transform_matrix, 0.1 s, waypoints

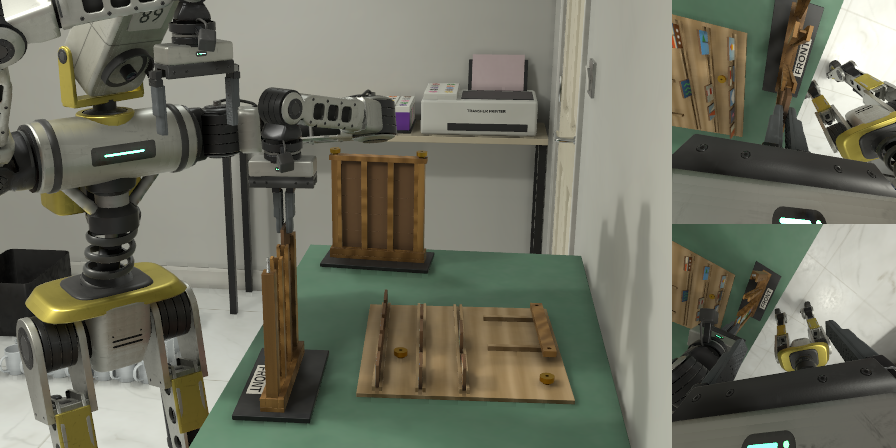R 340 31 489, 0 0 -100, 0 -100 0, 110. L 305 204 279, 0 0 -100, -67 -74 0, 5. Base. Camera 1604 -609 762, -78 55 -30, 58 81 -1
right matrix: 1.000 0.000 0.001 0.340 0.000 -1.000 0.001 0.031 0.001 -0.001 -1.000 0.489; gripper: 0.110
left matrix: 0.740 -0.672 0.004 0.305 -0.672 -0.740 -0.001 0.204 0.003 -0.002 -1.000 0.279; gripper: 0.005
base: 0.000 0.000 0.000

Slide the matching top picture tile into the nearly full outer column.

right matrix: 1.000 -0.001 0.001 0.340 -0.001 -1.000 0.001 0.031 0.001 -0.001 -1.000 0.489
left matrix: 0.740 -0.673 -0.002 0.305 -0.673 -0.740 0.004 0.205 -0.004 -0.002 -1.000 0.249; gripper: 0.007
base: 0.000 0.000 -0.001
